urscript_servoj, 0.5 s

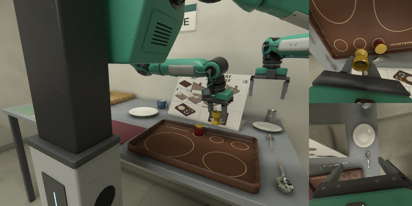R joints 43 62 -48 102 -110 92 -148, 545 -419 187, 0 0 -100, 0 -100 0, 110. L joints 57 -14 -98 89 -137 89 -94, 362 -249 109, 24 -9 -97, 34 94 0, 44. Torso joints 789. Base. Camera -328 -342 335, 84 49 -25, 50 -86 0
servoj([0.7474, 1.0763, -0.8410, 1.7774, -1.9266, 1.6143, -2.5867]) # right
rq_move(0) # right
servoj([0.9946, -0.2444, -1.7038, 1.5589, -2.3879, 1.5611, -1.6488]) # left
rq_move(152) # left
set_torso([0.789])
set_base([0.000, 0.000, 0.0000])

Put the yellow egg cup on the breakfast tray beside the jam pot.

servoj([0.9524, -0.2650, -1.7626, 1.4727, -2.4239, 1.4795, -1.6520]) # left
rq_move(156) # left
set_base([0.000, 0.000, -0.0001])
